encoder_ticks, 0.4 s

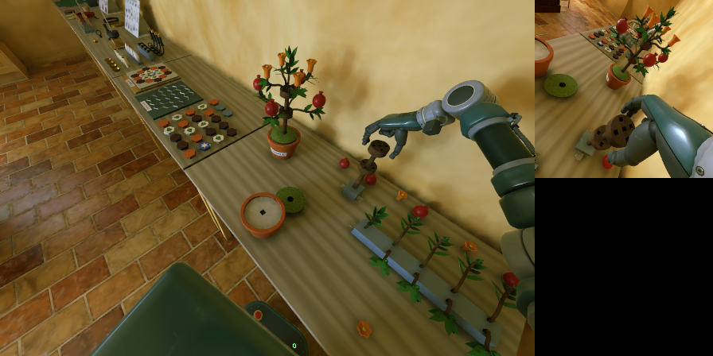R joints 81 17 -71 50 99 -71 -48, 688 -2 1084, -1 0 -100, 26 97 0, 74, tips 15 2 124, 24 91 125, 6 91 126, -10 40 63, -22 40 57. Torso joints 799. Base. Camera 117 39 1513, 50 34 -79, 56 -83 0
2964,2244,1244,2614,3175,1242,1502,74,15,2,124,24,91,125,6,91,126,-10,40,63,-22,40,57,799,0,0,2048

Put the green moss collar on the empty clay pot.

2972,2257,1246,2663,3168,1238,1545,74,15,3,124,23,91,126,6,91,126,-10,41,65,-22,40,58,799,0,0,2048
